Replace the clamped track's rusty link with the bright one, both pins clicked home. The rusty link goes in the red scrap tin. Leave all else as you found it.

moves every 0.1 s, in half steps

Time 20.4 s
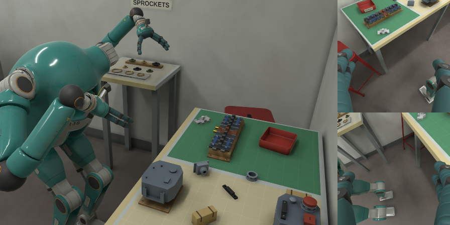C527 R452625501538558572577524441126t500425646i512574647m488574647e385646435 L484603630540560431411508455126t500575645i512426647m488426647e408620685

Rt500501500i500499500m500499500 Lt500499500i500501500m500501500
R500496500t500509500i500491500m500491500 L500496500t500491500i500509500m500509500
R500490500t500512500i500488500m500488500 L500490500t500488500i500512500m500512500
R500492500t500511499i500489499m500489499 L500492500t500489500i500511500m500511500
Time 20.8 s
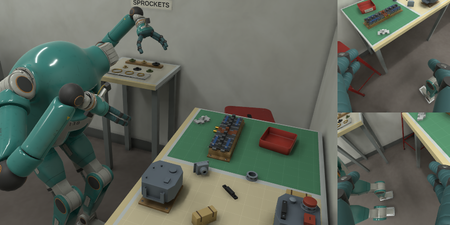C527 R452624501538558572577524441115t500433646i512565647m488565647e385645434 L484602630540560431411508455116t500567646i512434647m488434647e409620685

R500496500t500508499i500490499m500490499 L500496500t500492500i500511500m500511500
Rt500506500i500489500m500489500 Lt500494500i500511500m500511500
Rt500506500i500488500m500488500 Lt500494500i500511500m500511500
Rt500506500i500488500m500488500 Lt500494500i500511500m500511500
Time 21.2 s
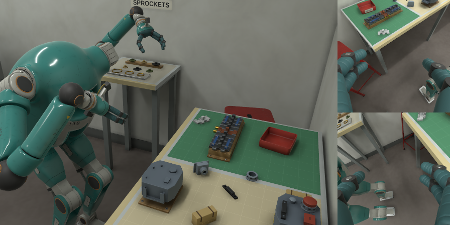C527 R452623501538558572577524441089t500444646i512550647m488550647e386645434 L484601630540560431411508455091t500557646i512449647m488449647e409619685

Rt500507500i500488500m500488500 Lt500493500i500511500m500511500
R502500499t500508500i500488500m500488500 Lt500492500i500511500m500511500
R506498500501502497500t500509500i500488500m500488500 Lt500492500i500511500m500511500
R513496499502504495500t500509500i500488500m500488500 Lt500491500i500512500m500512500
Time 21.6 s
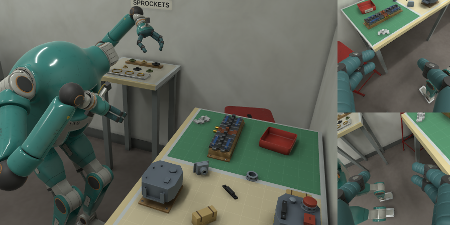C527 R453623501539557572577524440065t500453646i512536647m488536647e386645434 L484601630540560431411508455068t500548646i512462647m488462647e409619685

R517496500503504492500t500509500i500488500m500488500e496500500 Lt500491500i500512500m500512500
R522494500503506490500t500509500i500488500m500488500e492498497 Lt500491500i500512500m500512500
R527494498504508488500t500511500i500489500m500489500e493500498 Lt500489500i500513500m500513500
R531492496505508485500t500512500i500495500m500495500e493504498 Lt500488500i500506500m500506500
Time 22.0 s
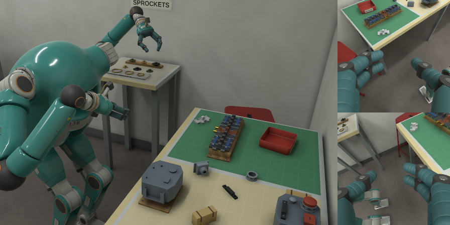C527 R459622501547551572575519437040t500465646i512522647m488522647e385645434 L484601630540560431411508455042t500536646i512477647m488477647e409619685

R536490492503510481500t500512500i500496500m500496500e493504498 Lt500487500i500506500m500506500
R539488491505512479500t500512500e491502499 L500500500t500487499
R543486489504512477500t500505499i500494499m500494499e489502500 Lt500494498i500507498m500507498
R545484484502514473500t500502500i500499500m500499500e489502500 Lt500497500i500501500m500501500
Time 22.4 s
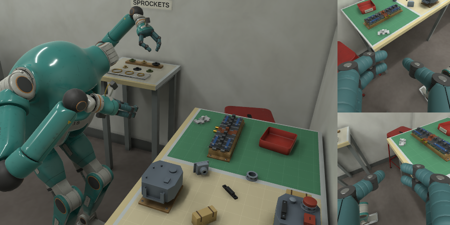C527 R468618499561540568572508431024t500477645i512518646m488518646e383645434 L484601630540560431411508455023t500523645i512482646m488482646e409619685

R546480482502514471500t500505499i500497499m500497499e488504498 Lt500495499i500503499m500503499
R546478480501514470500t500514496i500491497m500491497e488504498 Lt500487496i500509497m500509497
R545476478499516466500t500501500i500501500m500501500e487504499 Lt500498500i500499500m500499500
R544474474498518462500t500498501e485506500 Li500496501m500496501
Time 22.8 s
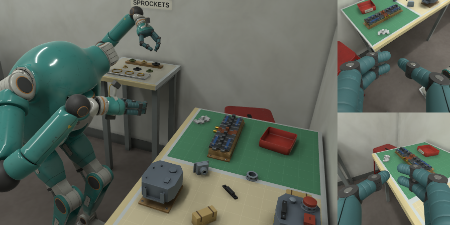C527 R479613494576523561564491423015t500483644i512515645m488515645e381646434 L484601630540560431411508455014t500516644i512485645m488485645e409619685

R540472471497518460500e485504500
R535470469494516457500i500503501m500503501e485504500
R531468469490516454500e485504500
R524466469488518453500e485504500
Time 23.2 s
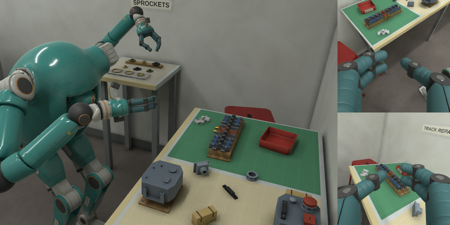C527 R487605487587499550547468418022t500480645i512519646m488519646e378646434 L484601630540560431411508455021t500520645i512481646m488481646e409619685

R515462473487518451500e485504500
R506462476485516450500e483504500
R496460480480516445500e485502500
R487454488475516441500e487502501
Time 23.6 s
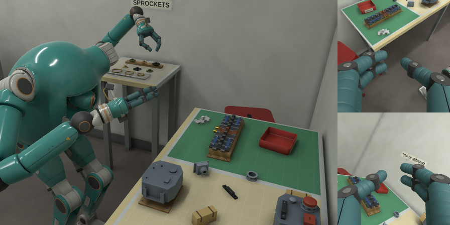C527 R487596482586470541518443420022t500480645i512519647m488519647e374646433 L484601630540560431411508455021t500520645i512481646m488481646e409619685

R475448501468514435500e494502500
R462440519460512432500e502498499
R455442537454510434500e512496497
R450446554453508435500e518492497
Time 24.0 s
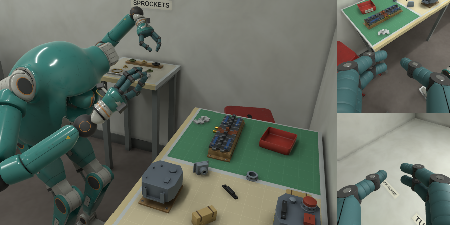C527 R479584486571446546482424438022t500480645i512519647m488519647e375646433 L484601630540560431411508455021t500520645i512481646m488481646e409619685

R448456564451504437500e523490497
R444468570450502438500e523488497
R442486575448502439500e523488497
R442502577446500440500e523488497
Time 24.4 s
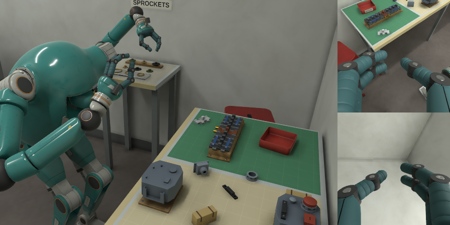C527 R464577504541441570439426473022t500480645i512519647m488519647e380644433 L484602630540560431411508455021t500520645i512481646m488481646e409619685

R444518576444498440500e525486499
R448536575443496443500e525484499
R455552570439494445500e525484499
R462566560438494447500e525484499
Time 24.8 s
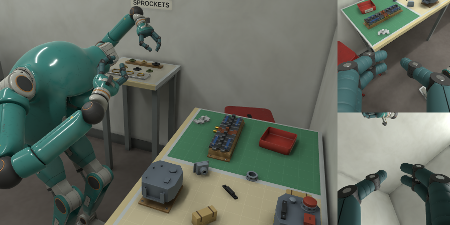C527 R453587520517465592412453499022t500480645i512519647m488519647e385641432 L484601630540560431411508455021t500520645i512481646m488481646e409619685

R472578550439494449500e523484497
R481586540438494452500e523482497
R493592526437496454500e521480498
R503594512437496456500e521482498
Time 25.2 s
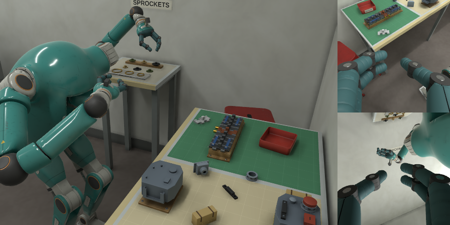C527 R449608528508507599401490508022t500480645i512519647m488519647e389638432 L484601630540560431411508455021t500520645i512481646m488481646e409619685

R512594497437496460500e521482498
R520590486437498465500e519482499
R528584474437500465500e519482499
R535574463440502468500e517482500
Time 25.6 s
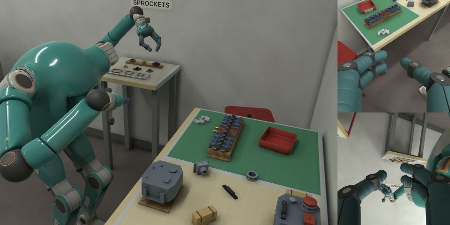C527 R453626525513545589402518505022t500480645i512519647m488519647e394635432 L484601630540560431411508455021t500520645i512481646m488481646e409619685

R539564452441504470500e517482500
R542554443441504472500e517482500
R543544435445506475500e515482500
R544532431445508476500e514482499
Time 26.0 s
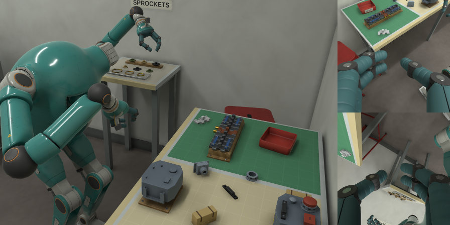C527 R464640509530576558409541494022t500480645i512519647m488519647e397631432 L484601630540560431411508455021t500520645i512481646m488481646e409619685

R543522429448508478500e515480500
R540512428451510481500e513484499
R537504430454512482500e511486500
R531496432457512485500e511488500
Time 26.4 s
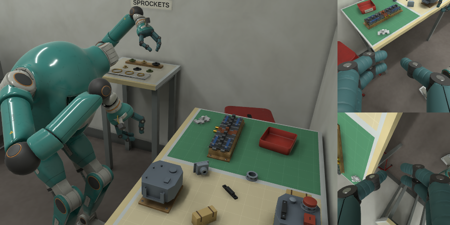C527 R473643493545586525415550484022t500480645i512519647m488519647e400628432 L484601630540560431411508455021t500520645i512481646m488481646e409619685

R528488435462512485500e509486501
R526486440465512488500e509488501
R521484444468512489500e509488501
R517482450472510490500e507490502
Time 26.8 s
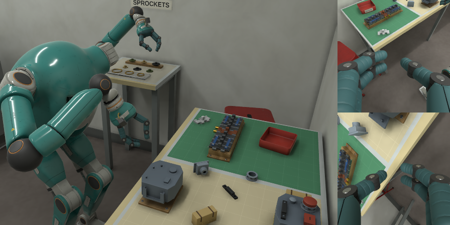C527 R479639479554584498418552478022t500480645i512519647m488519647e401625432 L484602630540560431411508455021t500520645i512481646m488481646e409619685

R513480456475510491500e506492500
R510480461477510492500e507492502
R508482467483510494500e504494500
R507484474485508495500e504494500
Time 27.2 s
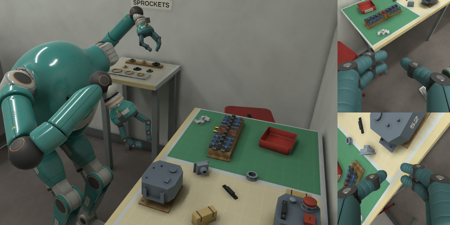C527 R481635471558580483419553476022t500480645i512519647m488519647e403624432 L484601630540560431411508455021t500520645i512481646m488481646e409619685

R503488480488506496500e502496499
R503490486492504497500e502498499
R503494490495504498500e502498499
R500496494
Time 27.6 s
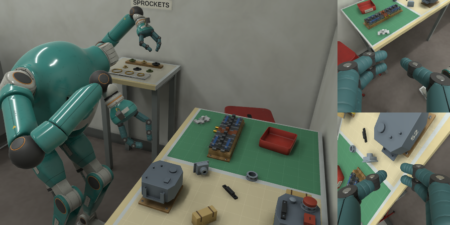C527 R481633467559577476419553475022t500480645i512519647m488519647e403623432 L484601630540560431411508455021t500520645i512481646m488481646e409619685

R499498498
hold
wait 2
L502502499498500501500
L505504496496500501500
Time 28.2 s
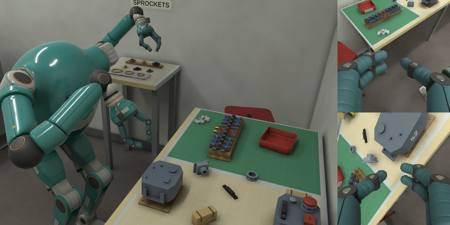C527 R481633467559577475419553475022t500480645i512519647m488519647e403623432 L484602630540560430411508455021t500520645i512481646m488481646e409620685

L509506494495500504500
L512510491491500506500e515514500
L516512487490500506500e526522500
L521516483488502509500e530522501
